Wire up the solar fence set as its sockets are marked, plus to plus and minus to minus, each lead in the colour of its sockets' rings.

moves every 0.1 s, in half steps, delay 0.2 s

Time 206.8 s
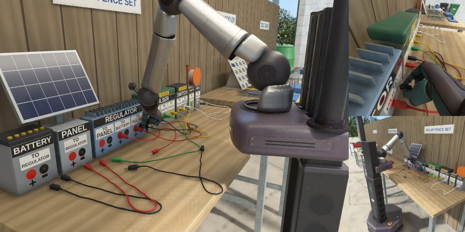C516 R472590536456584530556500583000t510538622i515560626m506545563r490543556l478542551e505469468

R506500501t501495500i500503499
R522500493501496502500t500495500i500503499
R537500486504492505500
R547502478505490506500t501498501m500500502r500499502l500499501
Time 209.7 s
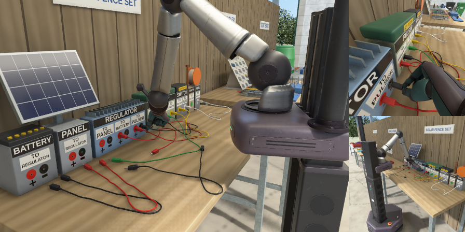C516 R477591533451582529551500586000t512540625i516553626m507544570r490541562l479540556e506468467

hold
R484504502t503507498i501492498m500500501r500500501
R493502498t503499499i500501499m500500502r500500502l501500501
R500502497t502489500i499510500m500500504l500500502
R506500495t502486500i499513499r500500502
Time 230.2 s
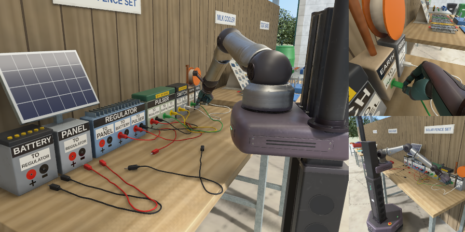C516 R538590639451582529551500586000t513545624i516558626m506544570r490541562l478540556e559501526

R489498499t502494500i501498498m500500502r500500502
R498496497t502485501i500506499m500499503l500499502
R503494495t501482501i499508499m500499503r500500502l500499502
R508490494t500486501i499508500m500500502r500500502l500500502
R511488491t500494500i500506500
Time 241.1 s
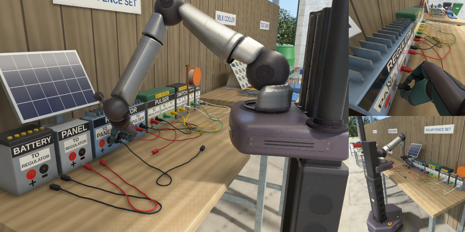C516 R449591491453583529553500585003t516534624i516558625m507545562r490543556l478542551e502476474

R483498508t503518494i503482493
R481498508t505520493i504479491
R479498509t506522491i504476489
R479496509t507524490i505473488
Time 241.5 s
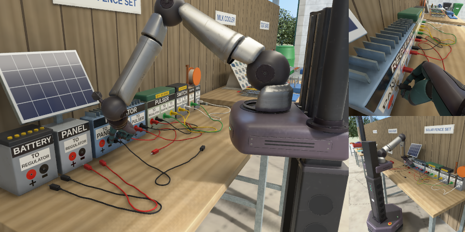C516 R447591492454584529553500585001t514535624i516559625m507545562r490543556l478542551e502477474

R484498505t507525489i503472486
hold
Ri505473487
hold
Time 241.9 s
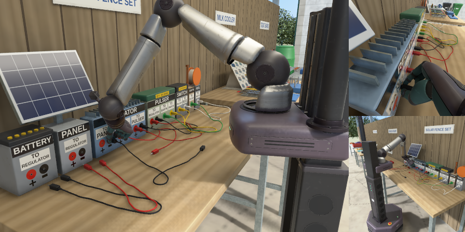C516 R445591493454584529553500585001t514536624i516559625m507545562r490543556l478542551e502478474

hold
R491500502t508524490
R488500504
hold
hold
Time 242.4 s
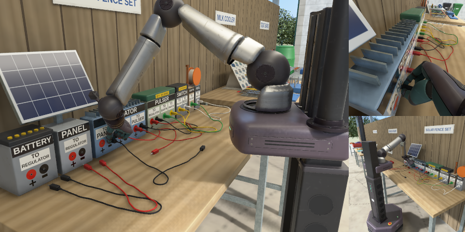C516 R445591493454584530553500585000t513537623i516559625m507545562r490543556l478542551e502478474

hold
R496498498t505512496i502485495
R502498496t501500500i500499500
R506496495t500498500i500502500
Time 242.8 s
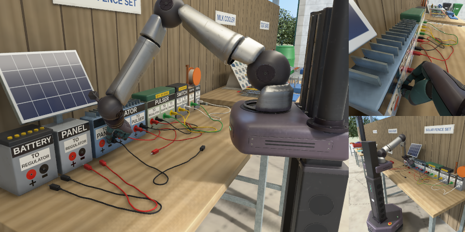C516 R444591493454584530553500585000t513537623i516559625m507545562r490543556l478542551e502478474

R511496494t500496500i500503500
R514494492t501491500i500506499m500500502r500499502l500499501
R517490492i500506499m500499507r500497503l501497503
R520486489t501495501i499504500m500499505r500498506l500499504
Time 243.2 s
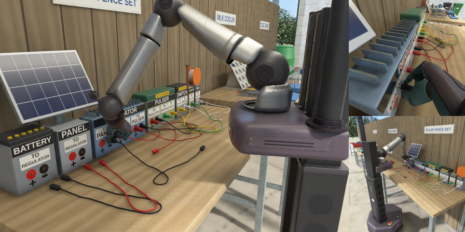C516 R445590493453583529553500585006t513534624i515564626m507545562r490543556l478542551e502477474

R523478481i500501500m499500506r500499504l500499503
R528468455500504500500i500499500m500500502l501499506
R524462425501508502500m500500502r500500502
R506470398501510502500m500500502r500500502
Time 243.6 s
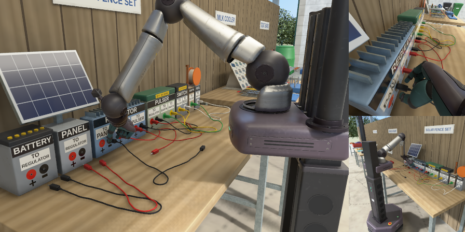C516 R448588490453583529553500585014t514527624i515569625m506544569r490540561l478540555e503475473

R485486384501512502500r500500502
R465506379501512502500m500500502r500500502
R460518381501512502500m500500502r500500502
R461526393501510502500t501499500m500500502r500500502e450562440
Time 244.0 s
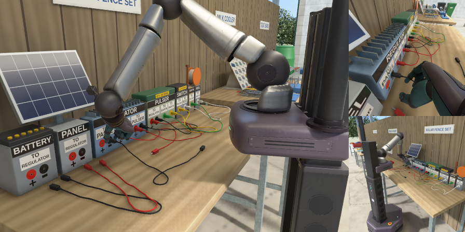C516 R448583473454583533558500581014t514527625i515568625m506544571r490540564l479539559e502473466

R469528410501508502500m500500502
R478524433501506502500
R485518456
R493508478
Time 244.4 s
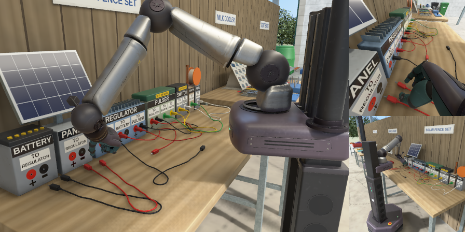C516 R442588456456582536563500578015t515526625i515568625m507543574r490540566l479539559e493482455

hold
hold
hold
R489504512498500501500
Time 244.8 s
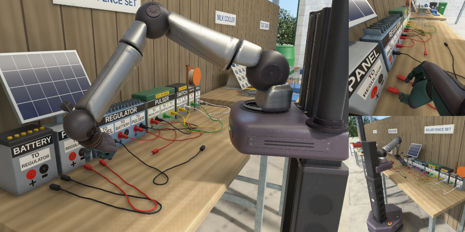C516 R440590451456582537564500577015t515526625i515568625m507543574r490540566l479539559e491486451

R477512523
R463526537
R458540541
R466548535
R481552521
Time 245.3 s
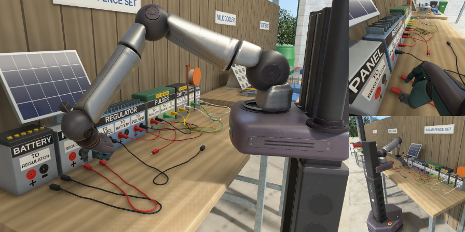C516 R437592454455582536564500577015t515526625i515568625m507543574r490540566l479539559e490488452

R493540508
R500526503
hold
hold
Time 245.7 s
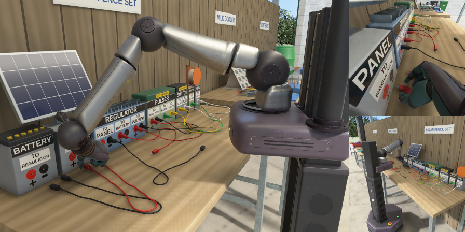C516 R432600458456582536564500577015t515526625i515568625m507543574r490540566l479539559e488496453

hold
Rt500506500i500495500
hold
Rt499506500i500495500
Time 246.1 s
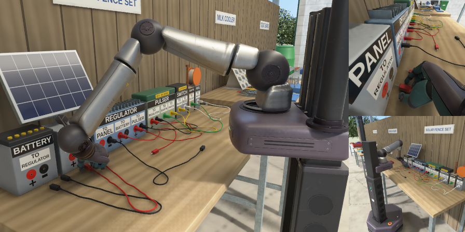C516 R432601458455582536564500577014t516526625i515568625m507543574r490540566l479539559e487497452

Rt499505500i500495500
Rt499505500i500495500
Rt499506499i501495500
Rt499502499i500498500
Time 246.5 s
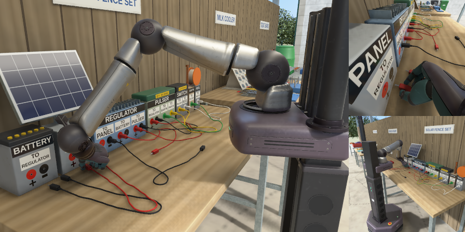C516 R432601458455582536564500577006t516532625i515562626m507544574r490540566l479539559e487497453

Rt500509497i502492497m500500499r500500499l500500499
Rt500515495i502486495m500500497r500500497l500500497
Rt500510497i501491497l501500497
R503498500m500500497r500500497
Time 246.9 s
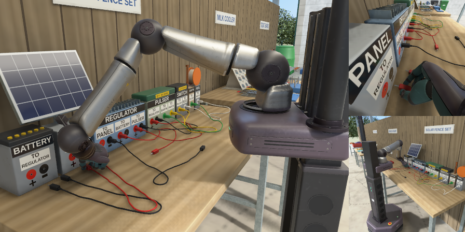C516 R432601458455582536564500577002t516534625i516559625m507544574r490540565l479539559e487497453

R503490500500498500500m500500497r500500497l501501497
R503478500500496500500m500500497
R504462492500490500500m500500497r500500497l500500498
R504452486498484501500m500500497r500500497l500500498
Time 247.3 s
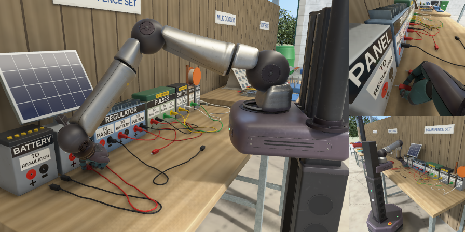C516 R432601458455582536563500577002t516535624i516559625m507544570r490540562l480539556e487497453

R504460486500486500500
Rm500500497r499501498l500501498
hold
hold
